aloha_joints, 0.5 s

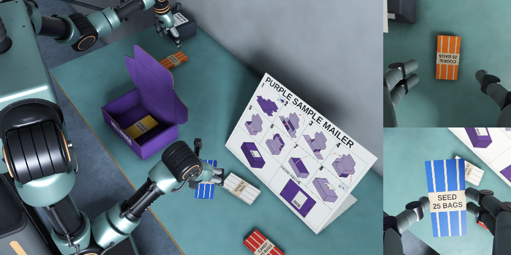R joints -5 8 131 22 -101 43, 437 -201 174, 38 24 -89, 81 -55 20, 49, tips 0 -33 146, 12 33 147, -12 34 146. L joints 34 28 63 23 -89 93, 605 480 123, 18 5 -98, 26 -97 0, 81, tips 0 50 145, 12 -49 146, -12 -49 147. Torso joints 851. Base. Camera 152 -763 1150, 26 59 -77, 91 -40 0
[0.602, 0.490, 1.107, 0.396, -1.561, 1.620, 0.65, 0.000, 0.050, 0.145, 0.012, -0.049, 0.146, -0.012, -0.049, 0.147, -0.082, 0.148, 2.289, 0.379, -1.763, 0.758, 0.39, 0.000, -0.033, 0.146, 0.012, 0.033, 0.147, -0.012, 0.034, 0.146, 0.851, 0.000, 0.000, 0.000]

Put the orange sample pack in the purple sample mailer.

[0.613, 0.461, 1.003, 0.372, -1.470, 1.583, 0.60, 0.000, 0.048, 0.145, 0.012, -0.047, 0.146, -0.012, -0.047, 0.147, -0.081, 0.148, 2.288, 0.380, -1.762, 0.758, 0.27, 0.000, -0.028, 0.145, 0.012, 0.027, 0.146, -0.012, 0.033, 0.146, 0.851, 0.000, 0.000, 0.000]
